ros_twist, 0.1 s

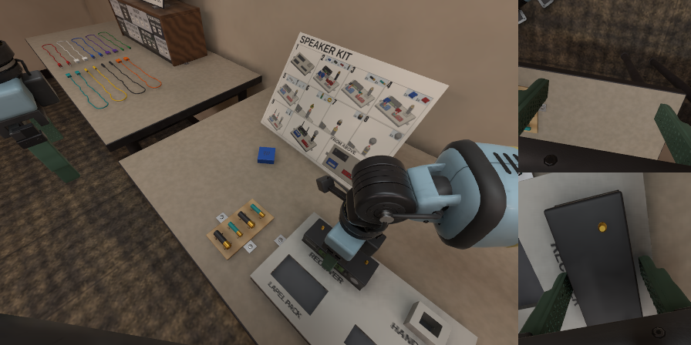R 405 -128 38, 0 0 -100, 78 -62 0, 69. L 420 360 240, -1 0 -100, 66 75 -1, 110. Base. Camera 207 10 483, 66 9 -75, 13 -99 0

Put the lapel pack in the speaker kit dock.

right_twist: {linear: {x: 0.017, y: -0.018, z: 0.089}, angular: {x: 0.00, y: 0.00, z: -0.13}}
right_gripper: {position: 0.069}
left_twist: {linear: {x: 0.000, y: 0.000, z: 0.000}, angular: {x: 0.00, y: 0.00, z: 0.00}}
left_gripper: {position: 0.110}
cmd_vel: {linear: {x: 0.000, y: 0.000}, angular: {z: 0.00}}
